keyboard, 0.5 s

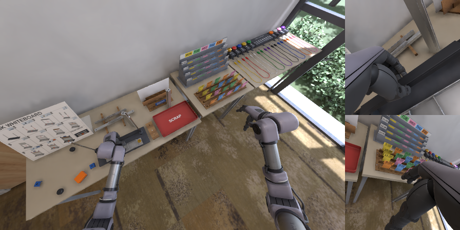R 400 599 277, 0 100 0, 0 0 100, 96, tips 15 -12 123, 26 105 124, 5 106 125, -16 106 122, -40 102 103. L -380 802 213, -1 100 4, 45 5 -89, 16, tips 15 -31 124, 22 -63 125, 5 -62 125, -12 -43 55, -28 -40 50. Base. Head 0 63. Camera 885, 0 89 45, 100 0 0

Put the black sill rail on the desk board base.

L> f6 x15
